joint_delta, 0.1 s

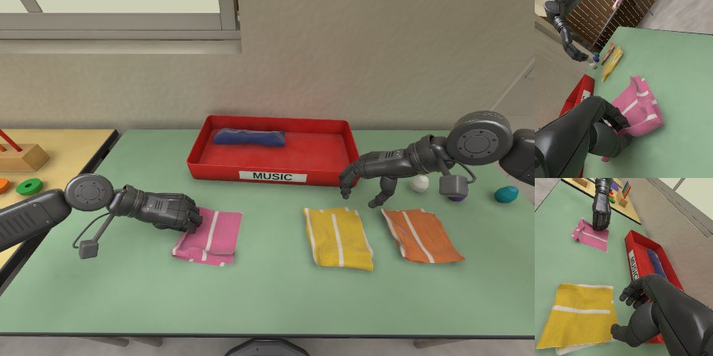R joints 101 69 -92 116 104 -54 -16, 439 -207 123, -3 4 -100, 50 86 2, 41, tips 15 19 125, 21 75 126, 4 75 125, -13 76 122, -28 78 110. L joints 65 69 -71 113 108 -49 -66, 420 203 17, 20 -13 -97, 2 99 -13, 1, tips 15 -41 123, 21 -56 125, 4 -58 125, -12 -53 122, -28 -55 109. Torso joints 207. Base. Head 0 40. Camera 141 0 512, 68 0 -74, 0 -100 0

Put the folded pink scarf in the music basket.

R500500500500500500500501t500500500i500500500m500500500r500500500l500500500 L506503504506502494507499t501498500i500502499m500501500r500500500l500500500 B500500500
